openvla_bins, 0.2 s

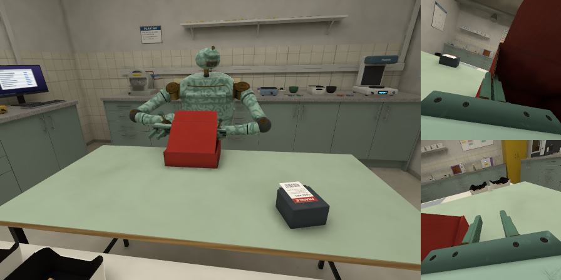R -305 -17 1105, -29 50 -82, -96 -11 27, 41. L 32 -26 1086, -4 15 -99, -99 -10 3, 2. Base. Camera 487, -2 -94 -35

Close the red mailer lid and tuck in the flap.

121 126 107 152 117 124 94 128 128 128 128 128 128 8 128 128 128
